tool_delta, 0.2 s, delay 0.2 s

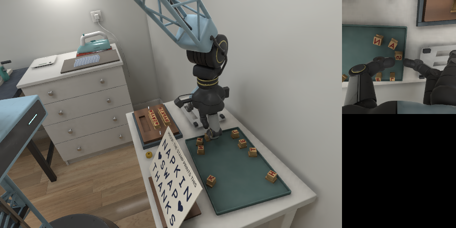R 71 458 547, -1 100 3, -20 -3 98, 18, tips 0 -22 158, 30 124 157, 0 20 160, -30 125 157. Base. Camera 502, -7 57 82, 99 12 0

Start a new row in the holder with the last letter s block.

R500500514500500500501t500501500i500500500m500500500r500500500 B500500500
